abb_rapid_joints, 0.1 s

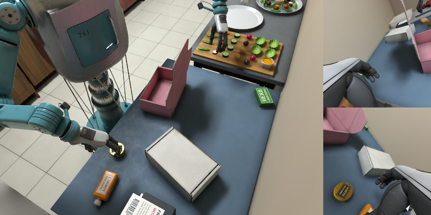R joints 37 46 -24 101 62 -72 -12, 518 -275 127, 0 0 -100, 78 62 0, 76, tips 15 1 124, 21 92 125, 4 92 125. L joints 15 67 -5 92 97 -60 -28, 468 417 146, -1 -23 -97, -87 48 -10, 67, tips 16 -6 124, 21 -88 125, 4 -88 125. Torso joints 325. Base. Camera 928 -361 790, -47 41 -78, 71 70 -5
T_ROB_R: MoveAbsJ [36.9,46.1,-24.4,101.1,62.3,-72.3,-12.3], vmax, fine, tool0;
T_ROB_R: g_MoveTo 76.0;
T_ROB_R: Set_thumb [15.0,0.8,124.1];
T_ROB_R: Set_index [21.4,91.8,125.3];
T_ROB_R: Set_middle [3.6,91.8,125.0];
T_ROB_L: MoveAbsJ [14.9,67.4,-5.4,92.3,97.4,-60.4,-27.9], vmax, fine, tool0;
T_ROB_L: g_MoveTo 67.0;
T_ROB_L: Set_thumb [15.5,-5.7,123.8];
T_ROB_L: Set_index [21.5,-87.8,125.2];
T_ROB_L: Set_middle [4.0,-87.7,124.8];
Set_torso [324.9];
Set_base [0.0,0.0,0.0];

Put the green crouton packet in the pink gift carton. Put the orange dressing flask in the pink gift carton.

T_ROB_R: g_MoveTo 75.6;
T_ROB_R: Set_thumb [15.3,0.5,124.0];
T_ROB_R: Set_index [21.4,92.0,125.3];
T_ROB_R: Set_middle [3.7,92.2,124.9];
T_ROB_L: MoveAbsJ [14.6,67.5,-5.2,92.5,97.5,-60.2,-27.9], vmax, fine, tool0;
T_ROB_L: g_MoveTo 67.2;
T_ROB_L: Set_thumb [15.6,-5.8,123.8];
T_ROB_L: Set_index [21.4,-88.1,125.2];
T_ROB_L: Set_middle [4.0,-88.7,124.7];
Set_base [19.8,19.2,-5.8];
